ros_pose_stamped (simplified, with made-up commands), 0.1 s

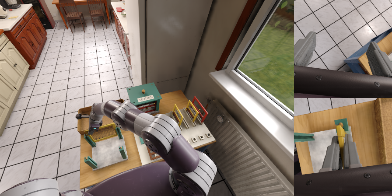R 483 211 1009, -2 47 -88, 100 2 -1, 10. L 133 438 1121, 47 49 -73, 72 -69 0, 94. Base. Camera 16 -20 1770, 63 -19 -75, -29 -96 0
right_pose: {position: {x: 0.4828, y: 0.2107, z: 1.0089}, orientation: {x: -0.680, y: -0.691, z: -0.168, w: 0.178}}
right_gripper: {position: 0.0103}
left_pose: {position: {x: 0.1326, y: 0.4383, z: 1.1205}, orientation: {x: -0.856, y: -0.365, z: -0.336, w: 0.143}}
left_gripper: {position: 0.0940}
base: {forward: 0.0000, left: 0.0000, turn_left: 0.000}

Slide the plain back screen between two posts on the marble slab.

right_pose: {position: {x: 0.4824, y: 0.2110, z: 0.9768}, orientation: {x: -0.682, y: -0.688, z: -0.172, w: 0.179}}
right_gripper: {position: 0.0000}
left_pose: {position: {x: 0.1325, y: 0.4383, z: 1.1204}, orientation: {x: -0.856, y: -0.365, z: -0.336, w: 0.144}}
base: {forward: 0.0000, left: 0.0001, turn_left: 0.000}
